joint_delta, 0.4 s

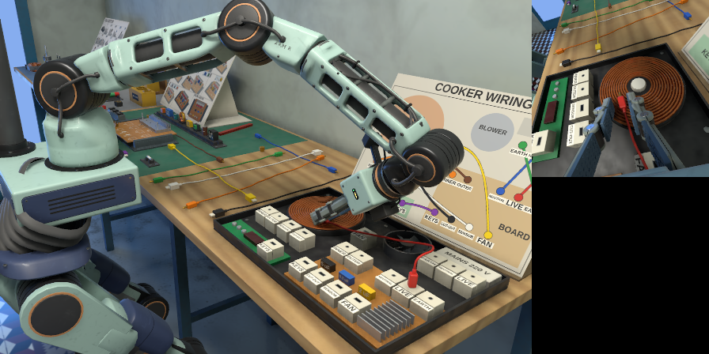R joints 46 68 -27 59 44 107 17, 375 -339 846, 2 77 -64, 100 -2 0, 25. Torso joints 302. Base. Camera -195 -942 1257, 53 76 -38, 82 -58 0

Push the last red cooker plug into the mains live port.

R500502500499500498500475 B500500500
